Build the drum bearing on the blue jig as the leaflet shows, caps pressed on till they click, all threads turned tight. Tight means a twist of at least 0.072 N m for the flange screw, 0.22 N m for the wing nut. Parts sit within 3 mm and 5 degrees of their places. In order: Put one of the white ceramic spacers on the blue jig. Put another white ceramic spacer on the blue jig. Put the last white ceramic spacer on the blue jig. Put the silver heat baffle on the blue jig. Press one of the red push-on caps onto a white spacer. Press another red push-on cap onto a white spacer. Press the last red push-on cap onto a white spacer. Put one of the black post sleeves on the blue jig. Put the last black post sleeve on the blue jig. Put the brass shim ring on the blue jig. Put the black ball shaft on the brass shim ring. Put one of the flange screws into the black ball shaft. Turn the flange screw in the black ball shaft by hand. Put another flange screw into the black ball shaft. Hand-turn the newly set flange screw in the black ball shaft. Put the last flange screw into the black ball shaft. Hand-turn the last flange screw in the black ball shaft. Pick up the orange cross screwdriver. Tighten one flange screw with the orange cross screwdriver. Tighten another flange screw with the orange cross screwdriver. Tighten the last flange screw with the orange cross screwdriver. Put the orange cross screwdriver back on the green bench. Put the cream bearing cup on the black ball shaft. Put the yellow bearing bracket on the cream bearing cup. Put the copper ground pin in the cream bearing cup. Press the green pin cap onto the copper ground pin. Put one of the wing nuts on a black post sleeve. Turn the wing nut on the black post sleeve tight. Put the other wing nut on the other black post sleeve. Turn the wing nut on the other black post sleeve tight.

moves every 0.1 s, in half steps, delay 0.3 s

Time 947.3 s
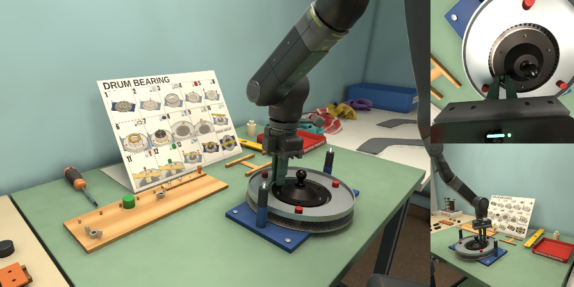C521 R543590415500600500537500407012e558459359

hold
R502500498500510500500
R502500500500548500500
R502500502500588500500
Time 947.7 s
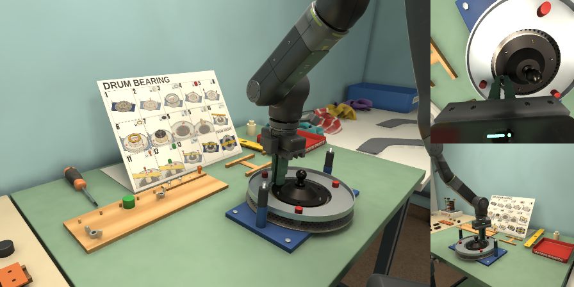C521 R543590415500600500547500412007e558459359

R501500504500608500500
R504500503500612498500
R506500503500612498500
R506500503500612500500
